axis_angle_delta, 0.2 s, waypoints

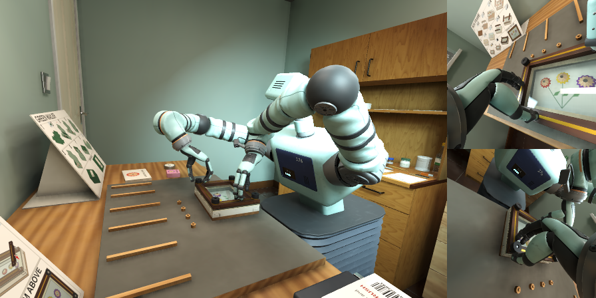R 518 -55 897, 0 1 -100, -86 51 0, 26, tips 7 20 104, 21 59 105, 5 59 105. L 431 83 894, 1 1 -100, -75 -67 -1, 60, tips 13 -3 105, 21 -75 105, 5 -76 105. Base. Camera 749 594 1131, -43 -88 -19, -90 43 5

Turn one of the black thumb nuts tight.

right position: 0.1 0.0 -0.1; rotation: -0.26 0.97 0.00 0.1; gripper: 3.3; thumb: 0.5 -0.4 0.1; index: -0.1 0.3 0.0; middle: 0.0 0.3 0.1
left position: 0.1 0.0 -0.8; rotation: -0.57 0.79 0.24 0.8; gripper: 4.5; thumb: 0.2 -0.4 0.0; index: 0.0 0.0 0.0; middle: 0.0 0.1 0.2
base: 0.0 0.0 0.0
